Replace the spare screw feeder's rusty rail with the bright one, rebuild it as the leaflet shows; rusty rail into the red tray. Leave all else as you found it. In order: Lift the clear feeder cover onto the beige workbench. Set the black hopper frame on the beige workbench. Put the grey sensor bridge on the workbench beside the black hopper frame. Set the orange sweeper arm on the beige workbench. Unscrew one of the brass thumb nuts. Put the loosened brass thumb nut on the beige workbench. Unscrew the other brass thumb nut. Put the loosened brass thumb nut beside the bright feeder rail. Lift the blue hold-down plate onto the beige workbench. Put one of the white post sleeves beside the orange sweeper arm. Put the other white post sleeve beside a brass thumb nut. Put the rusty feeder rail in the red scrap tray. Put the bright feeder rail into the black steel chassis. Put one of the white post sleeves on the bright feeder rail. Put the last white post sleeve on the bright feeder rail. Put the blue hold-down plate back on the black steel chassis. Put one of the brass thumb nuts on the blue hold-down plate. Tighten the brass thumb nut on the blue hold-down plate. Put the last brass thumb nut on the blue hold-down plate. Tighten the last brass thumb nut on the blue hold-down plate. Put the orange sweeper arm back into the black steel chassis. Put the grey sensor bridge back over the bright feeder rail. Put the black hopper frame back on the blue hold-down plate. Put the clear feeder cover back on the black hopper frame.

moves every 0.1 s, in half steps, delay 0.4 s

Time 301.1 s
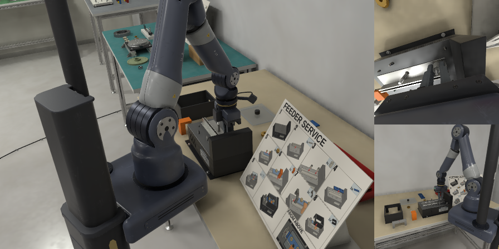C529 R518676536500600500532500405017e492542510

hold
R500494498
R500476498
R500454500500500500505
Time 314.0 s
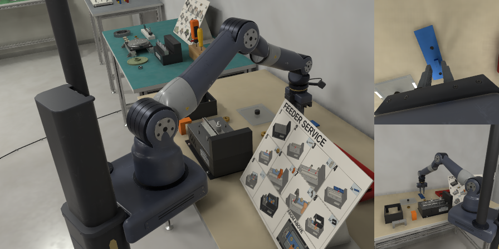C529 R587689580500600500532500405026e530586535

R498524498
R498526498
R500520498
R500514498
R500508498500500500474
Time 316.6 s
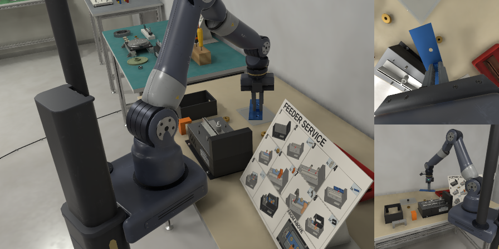C529 R544663559500600501600500490011e501548517

R443504473
R462506483500496500500
R482504490
hold
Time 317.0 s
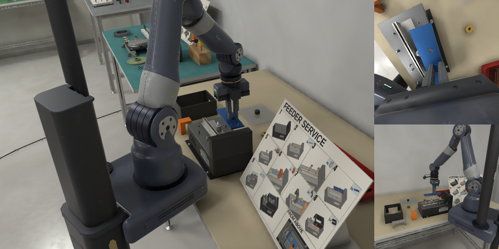C529 R522663549500600500596500528011e487540509

hold
hold
hold
hold
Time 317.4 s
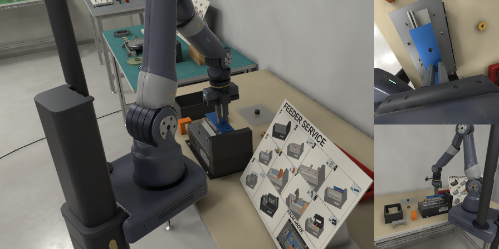C529 R515664546500600500595500532011e483538506

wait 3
R500502500
R500504500
R500506500
R500508500
R500510500
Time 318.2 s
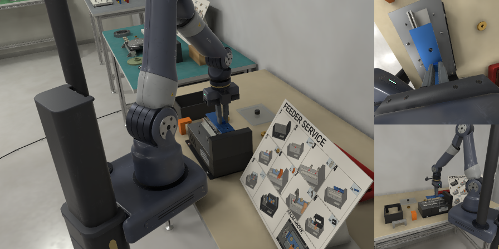C529 R515664546500600500595500532011e483538506

R500510498
R500510498
R500510498
R500510498
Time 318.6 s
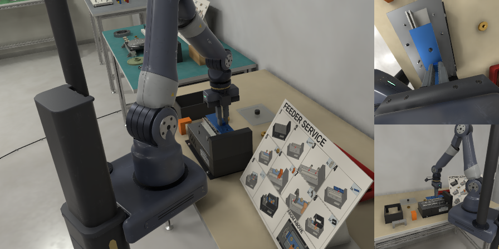C529 R515666546500600500595500532011e484539507

R500510498
R500510498
R500510498
R500506500
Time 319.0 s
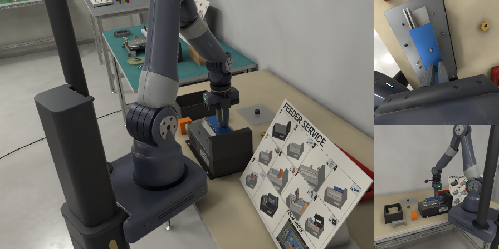C529 R515669546500600500595500532011e485540509

hold
hold
R500502498500500500510
R500500498500500500509
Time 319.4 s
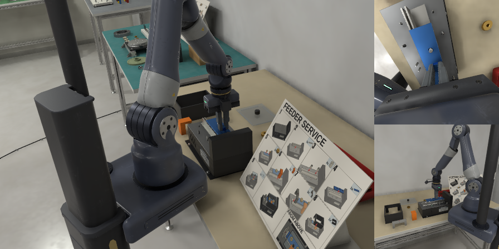C529 R515671546500600500595500532011e487541511

hold
R500494500500500500521
R500478500
R504462502
R522464511500496500500
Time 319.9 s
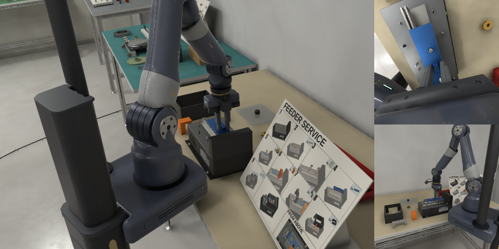C529 R515671546500600500595500532020e487541511

R545476525500490500500
R571488544500474500500
R593494558500456500500
R603502562500440500500
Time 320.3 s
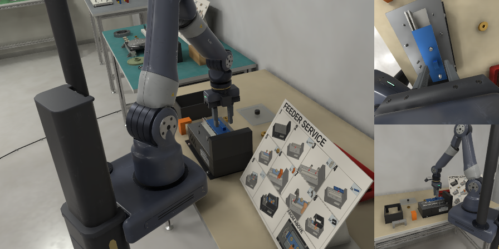C529 R516665547500600500595500532041e484539508

R603512562500428500500
R593538558502424500500
R581566550502428498500
R559588535502440498500
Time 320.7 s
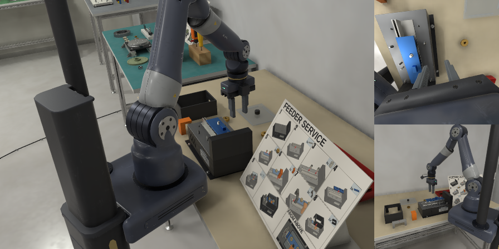C529 R533663557500600500584500555041e491543513

R532594519502456498500
R514580508500474498500
R504554502500490498500
R500526500
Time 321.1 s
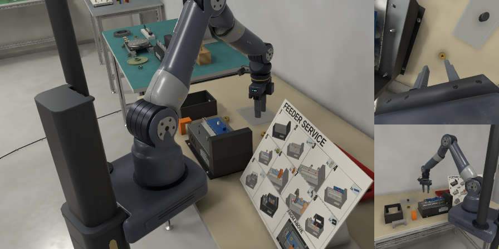C529 R552673570499600500543500590041e507555525

R498508498
hold
hold
hold
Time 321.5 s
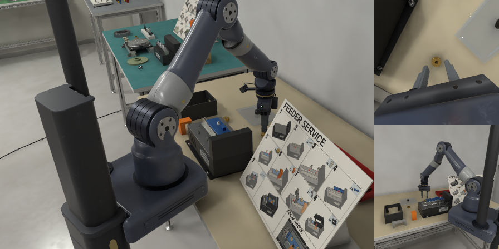C529 R555689572500600500527500596041e515566533

hold
hold
R498496498
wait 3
R500514496
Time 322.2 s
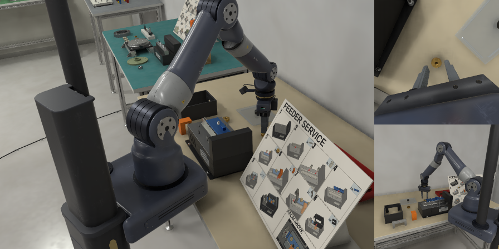C529 R555689572500600500528500596041e516567533

R500528496
R500528498
R500522500
R500514498
R500506498500498500460
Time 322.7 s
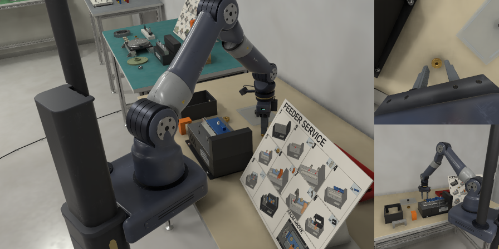C529 R555691571500600500528500596041e516567533

hold
hold
hold
hold
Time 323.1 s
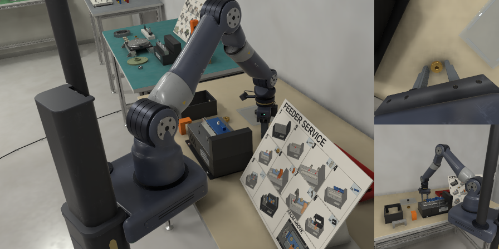C529 R555695572500600500527500596040e518571535

hold
R498476498
R498446496502498500500
R492414490502488500500
R482396482500476500500
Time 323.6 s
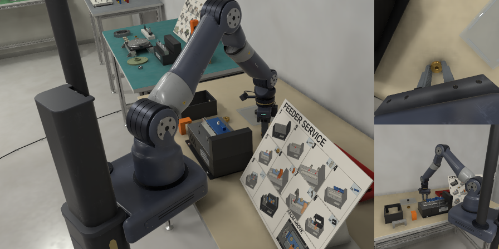C529 R555696572500600500527500596027e518571535

R465396467498462500500
R449406449498452500500
R430432432500446500500
R418460420500444500500
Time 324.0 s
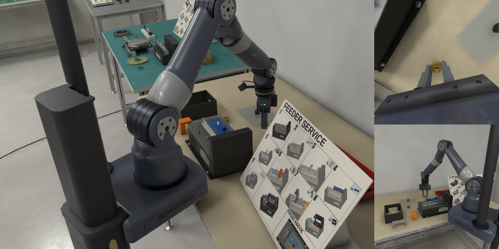C529 R554682570500600501521499598027e514564531

R414482416498446502500
R414494416498452502500
R422502426500466500500
R437504439500480500500
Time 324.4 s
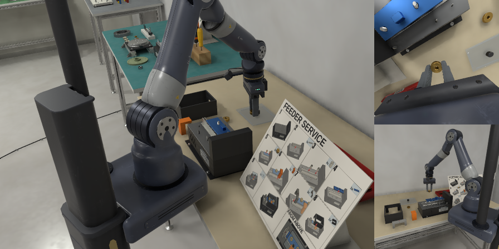C529 R541665558501600501483499599027e500548518

R453506455500488502500
R471506471
R486504484
R496500494498500500500
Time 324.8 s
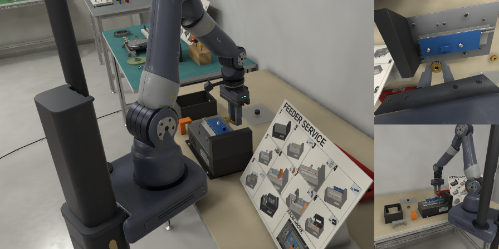C529 R523664541501600501453500588027e487539506

hold
R500500500
hold
hold
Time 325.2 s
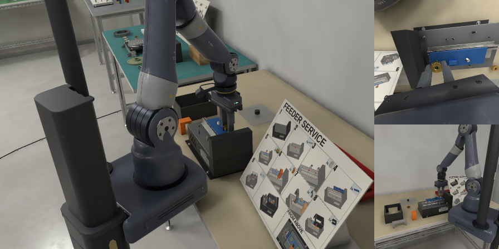C529 R518665535500600500450500587027e483537502

hold
R502500500
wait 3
R500502498
R500504498
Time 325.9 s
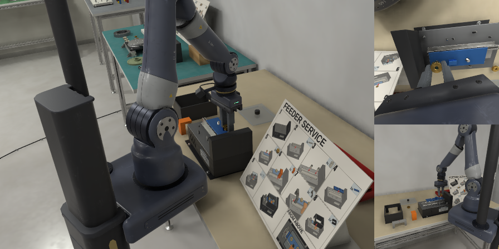C529 R518665536500600500450500587027e483538502

R500506498
R500508500
R500510500
R500510498
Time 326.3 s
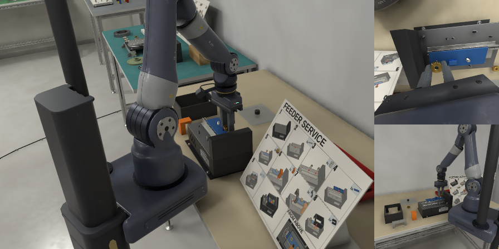C529 R518665536500600500450500587027e484538502

R500508498
R498508498
R498508498500526500500
R500504498500574500500
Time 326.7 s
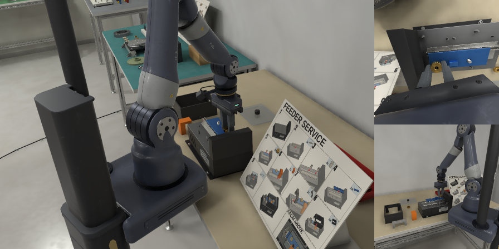C529 R518667536500600500450500587027e485538504

R500504498500606500500
R500504498500616500500
R500504498500618500500
R500504498500618500500
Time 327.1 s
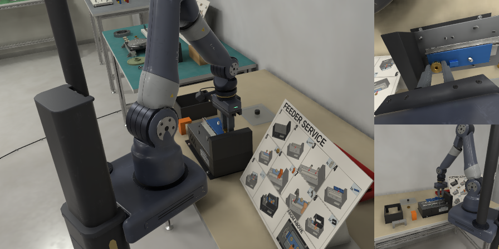C529 R518669536500600500464500593027e486539505

R500504498500620500500
R500504498500618500500
R500504498500620500500
R500504498502618500500
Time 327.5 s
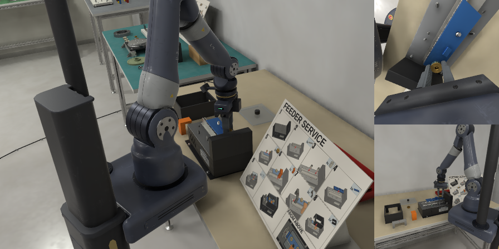C529 R518669536500600500548500588027e486539505

R500504498502616500500
R500502498500618500500
R500502498500618500500
R500502498500616500500
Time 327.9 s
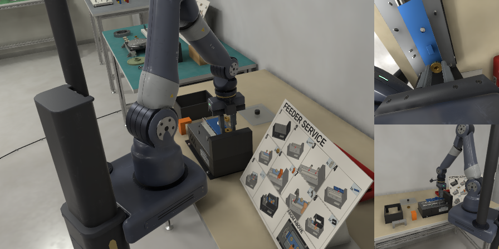C529 R518669536500600500599500517027e486539505

R500502498500618502500
R500502498500618502500
R500502498500616500500
R502502498502616500500
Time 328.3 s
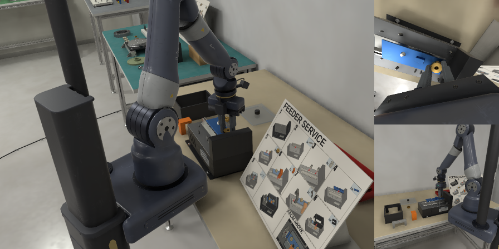C529 R518669536500600500575500434027e486539504

R502502498502616500500
R502502498500618500500
R502502498500620500500
R500502498500618500500
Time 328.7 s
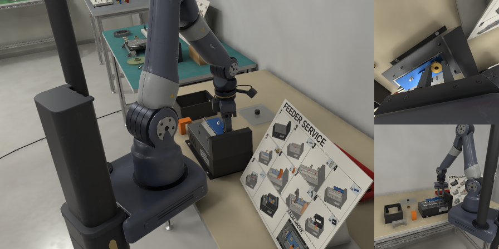C529 R518669536500600500496500400027e486539505

R500502498500618500500
R500502498500620500500
R500502496500618500500
R500502496500618500500
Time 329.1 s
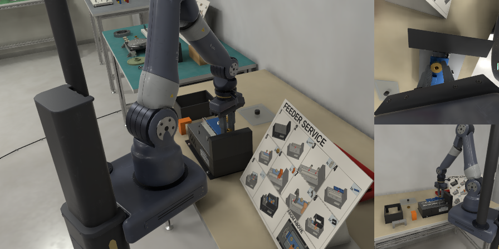C529 R518669536500600500420500440027e486539505

R500502496500592500500
R500502496500546500500
hold
hold
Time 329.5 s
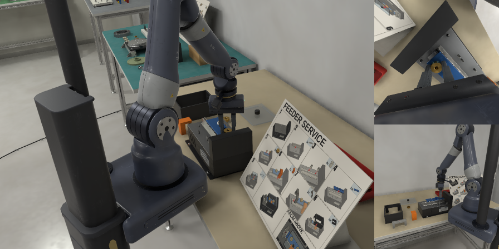C529 R518669536500600500403500524027e486539505

R500500498500500500510
R500500498500500500508
hold
R500498498500492500500
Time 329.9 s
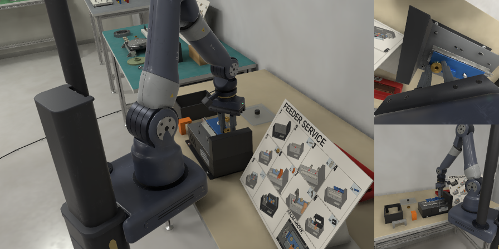C529 R518669536500600500415500553027e486539505

R500498498500452500500
R500500498500408500500
R500500498500386500500
R500500498500382500500
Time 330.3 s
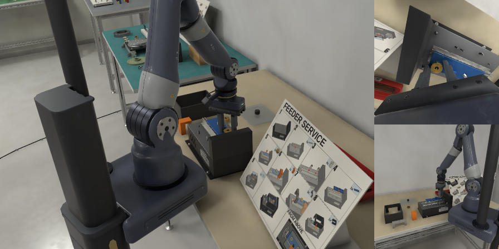C529 R518669536500600500415500552035e486539505

R500500500500382500500
R500500500500384500500
R500498498500384500500
R500498498500384500500
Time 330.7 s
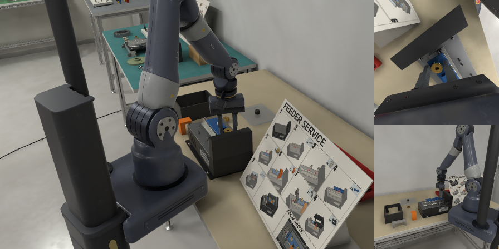C529 R518669536500600500401500485035e486539505

R500500498500384500500
R500500500500384500500
R500500500500384500500
R500500500500384500500
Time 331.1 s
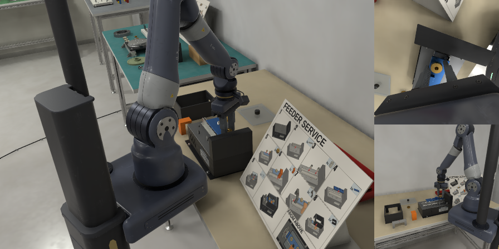C529 R518669536500600500450500414035e486539505

R500500498500384500500
R500498498500384500500
R500498498500382500500
R500500498500382500500
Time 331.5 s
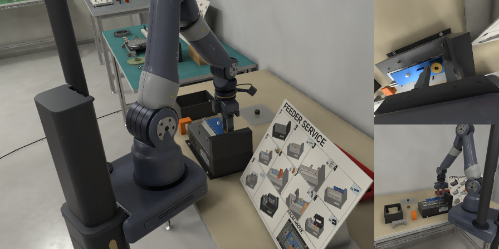C529 R518669536500600500536500407035e486539505

R500500500500382500500
R500500500500382500500
R500500498500384498500
R500500498500384498500
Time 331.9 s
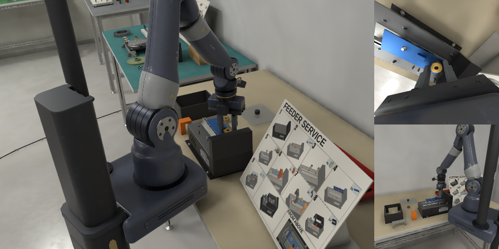C529 R518669536500600500595500468035e486539504

R500498498500382500500
R500498500500384500500
R500500500500384500500
R500500498500394500465
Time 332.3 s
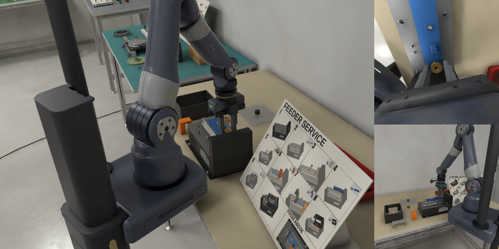C529 R518669536500600500584500555035e486539505

R500500498500432500500
hold
R500500498500496500500
R500500498500508500500
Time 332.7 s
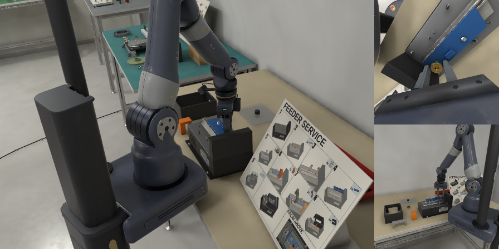C529 R518669536500600500510500599034e486539505

R500500498500550500500
R500500498500594500500
R500500498500612500500
R500500498500616500500
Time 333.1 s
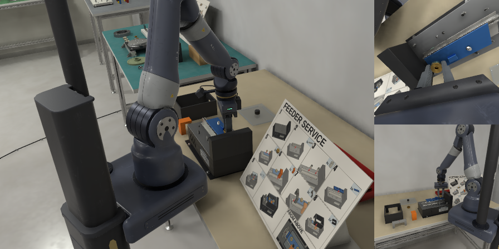C529 R518669536500600500492500600027e486539505

R500500498500616500500
R500500498500616500500
R500500498500618500500
R500500498500618500500
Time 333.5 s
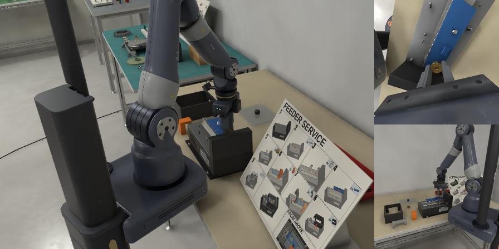C529 R518669536500600500558500582027e486539505

R500500498500618500500
R500500498500618500500
R500500498500616500500
R500500498502616500500
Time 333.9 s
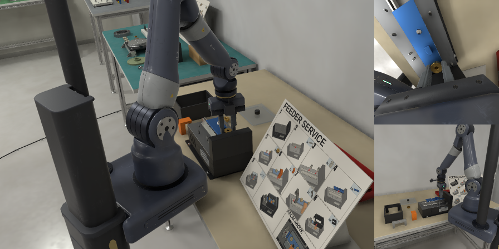C529 R518669536500600500600500507027e486539505

R500500498502620500500
R500500498500616502500
R500500498500616502500
R500500498500618500500
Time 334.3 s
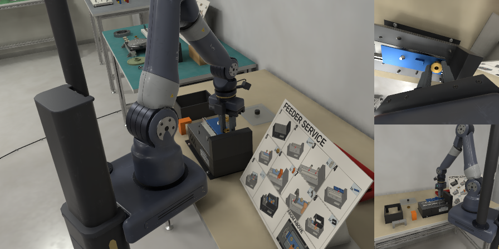C529 R518669536500600500568500426027e486539505

R500500498500618500500
R500500498502616500500
R500500498500616500500
R500500498500616500500
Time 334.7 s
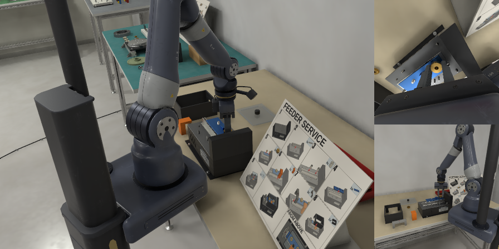C529 R518669536500600500485500401027e486539505

R500500498500618500500
R500500498500616500500
R500500498500618500500
R500500498500608500500
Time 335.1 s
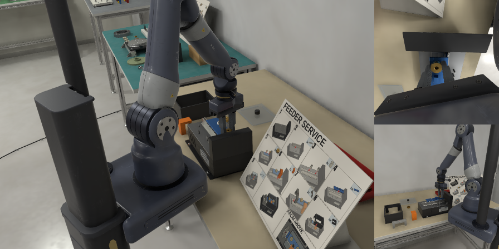C529 R518669536500600500413500450027e486539505

R500500498500570500500
hold
hold
R500500498500500500500
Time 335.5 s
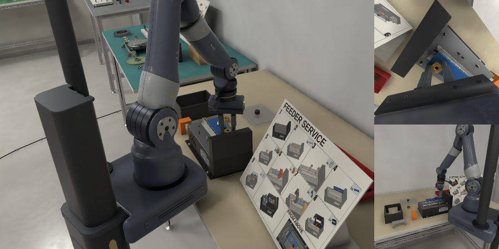C529 R518669536500600500406500534027e487539505

R500500498500500500510
R500500498500500500508
hold
hold
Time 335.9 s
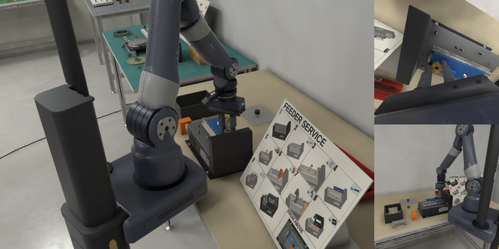C529 R518669536500600500415500553027e487539505

R500498498500492500500
R500498498500450500500
R500500498500406500500
R500500500500388500500
